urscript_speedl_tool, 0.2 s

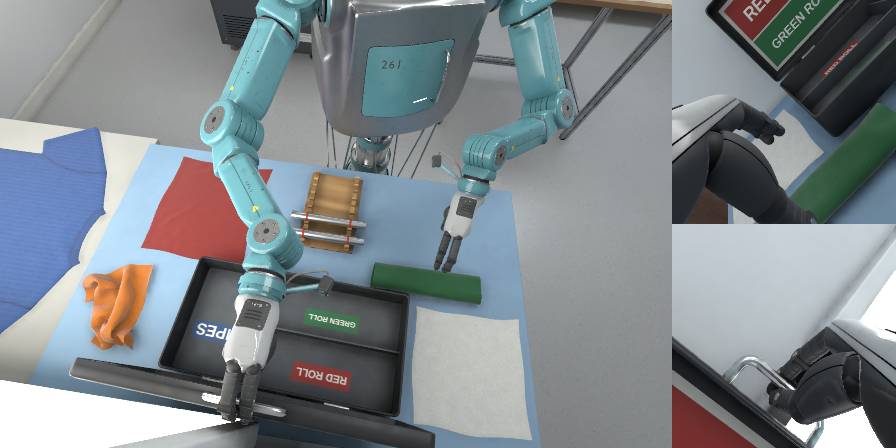R -99 492 -7, -15 58 -80, -11 -82 -57, 0, tips 14 46 122, 20 52 124, 4 49 122. L 266 707 319, -6 98 -20, 28 21 94, 96, tips 15 12 123, 21 -105 125, 4 -106 125. Base. Camera 1683, 3 89 46, 100 -3 0

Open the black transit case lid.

speedl(in_tool([-0.002, 0.027, 0.044, 0.00, 0.00, 0.00]), a=5) # right
rq_move(255) # right
set_thumb([0.000, 0.000, 0.000]) # right
set_index([0.000, 0.000, 0.000]) # right
set_middle([0.000, 0.000, 0.000]) # right
speedl(in_tool([0.000, 0.000, 0.000, 0.00, 0.00, 0.00]), a=5) # left
rq_move(0) # left
set_thumb([0.000, 0.000, 0.000]) # left
set_index([0.000, 0.000, 0.000]) # left
set_middle([0.000, 0.000, 0.000]) # left
set_base([0.000, 0.000, 0.00])
